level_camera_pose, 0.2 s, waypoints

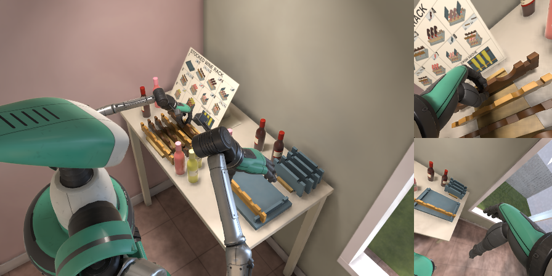R 101 656 515, 0 100 1, 91 0 42, 96, tips 15 -12 123, 21 106 124, 4 106 125, -13 107 122, -28 104 102. L -101 1031 1138, -1 100 -2, -79 -2 -61, 6, tips 15 -36 123, 24 -57 125, 6 -57 125, -10 -41 59, -20 -38 54. Base. Camera 1093, 0 70 71, 100 -1 0
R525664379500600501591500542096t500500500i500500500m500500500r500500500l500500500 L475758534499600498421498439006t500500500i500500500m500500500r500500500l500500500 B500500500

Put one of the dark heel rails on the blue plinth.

L480744532498598482424487436000t502477490i497512495m499510494r500500499l501500500
